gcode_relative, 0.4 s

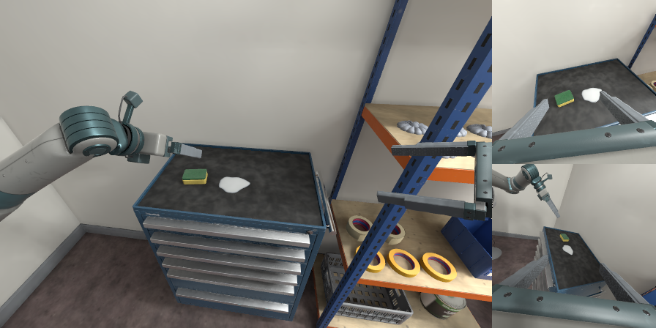R 523 -248 301, 51 77 -39, 86 -43 28, 128. L 619 283 246, 77 -15 -62, -14 -99 5, 128. Camera 141 12 572, 80 11 -59, 14 -99 0

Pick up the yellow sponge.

T2 G91 G1 X52.1 Y11.9 Z-71.2 A1.6 B4.2 C8.6 S128.0
